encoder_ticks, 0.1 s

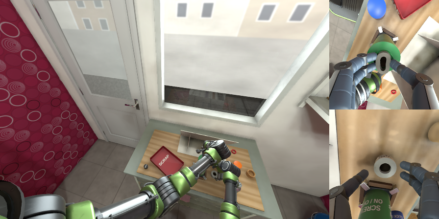R joints 21 0 85 23 -51 143, 498 -349 60, -1 0 -100, -99 -12 1, 62, tips 0 -40 145, 12 39 147, -12 39 147. L joints -52 36 61 -36 -81 -114, 518 -235 234, 0 0 -100, 97 24 -1, 23, tips 0 19 144, 12 -22 146, -12 -22 147. Torso joints 808. Base. Camera 117 4 1002, 75 6 -66, 8 -100 0
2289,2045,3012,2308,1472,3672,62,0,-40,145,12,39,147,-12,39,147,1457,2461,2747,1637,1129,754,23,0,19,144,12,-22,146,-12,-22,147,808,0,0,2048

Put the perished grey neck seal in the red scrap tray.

2289,2044,3015,2307,1470,3673,63,0,-40,145,12,40,147,-12,40,147,1458,2462,2774,1639,1108,738,5,0,15,143,12,-18,145,-12,-16,146,808,0,0,2048
